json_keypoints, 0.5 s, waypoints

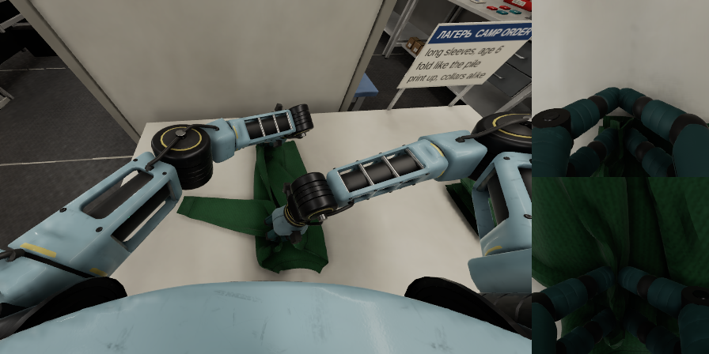R 260 -38 27, -2 21 -98, 10 -97 -21, 0, tips 19 -10 129, 19 6 128, -19 7 128, -19 -9 129. L 607 8 34, 44 44 -78, 20 -90 -40, 0, tips 19 4 131, 19 -5 132, -19 -8 133, -19 9 133. Base. Head 0 57. Camera 123 -1 528, 54 0 -84, 0 -100 0
{"right": {"points": [262.2, -64.1, 143.9, 258.9, -28.8, 28.9, 260.9, -48.2, 24.6], "thumb": [18.6, -10.0, 128.7], "index": [18.6, 5.8, 127.7], "middle": [-18.6, 7.1, 128.2], "ring": [-18.6, -8.5, 128.6]}, "left": {"points": [553.7, -45.6, 127.9, 608.7, -1.4, 30.3, 604.7, 16.5, 38.2], "thumb": [18.5, 4.2, 131.1], "index": [18.6, -5.5, 132.4], "middle": [-18.6, -7.5, 132.9], "ring": [-18.6, 8.6, 132.6]}, "base": [0.0, 0.0, 0.000], "head": [0.000, 1.000]}

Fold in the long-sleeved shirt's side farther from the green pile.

{"right": {"points": [262.1, -64.2, 143.9, 258.7, -28.7, 28.9, 260.7, -48.6, 24.5], "thumb": [18.7, 9.0, 118.6], "index": [18.6, -20.9, 109.8], "middle": [-18.6, -20.5, 110.1], "ring": [-18.6, 20.7, 109.4]}, "left": {"points": [552.7, -42.6, 129.7, 610.2, -11.1, 27.9, 604.2, 18.8, 38.9], "thumb": [18.5, 14.5, 130.8], "index": [18.6, -14.4, 130.7], "middle": [-18.6, -15.6, 130.3], "ring": [-18.6, 15.7, 130.1]}, "base": [0.0, -0.1, 0.000]}
